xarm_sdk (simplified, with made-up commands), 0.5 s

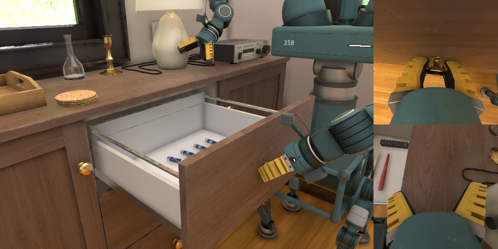R 392 -372 278, 74 -9 -67, 14 -95 28, 87. L 591 60 74, 14 -73 -67, -98 0 -21, 27. Camera 1122 320 419, -65 -66 -37, -70 71 -3
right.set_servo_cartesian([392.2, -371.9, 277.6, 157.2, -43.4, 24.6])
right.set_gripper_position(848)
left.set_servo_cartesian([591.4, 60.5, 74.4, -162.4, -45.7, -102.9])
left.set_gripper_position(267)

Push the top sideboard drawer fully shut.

right.set_servo_cartesian([391.7, -371.3, 278.3, 157.1, -43.4, 24.7])
left.set_servo_cartesian([590.0, 82.3, 74.5, -162.9, -45.5, -102.3])
left.set_gripper_position(9)
